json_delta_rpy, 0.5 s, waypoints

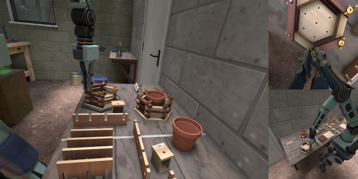R 267 338 99, 1 0 -100, 80 -60 0, 11. Base. Camera 379 -252 334, 16 91 -38, 99 -14 8

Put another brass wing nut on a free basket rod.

{"arm": {"position": {"x": 0.2, "y": 0.0, "z": -0.8}, "rotation": {"roll": -0.2, "pitch": 0.4, "yaw": -60.1}, "grip": 0.05}, "base": {"forward": -0.1, "left": 0.1, "turn_left": 0.0}}
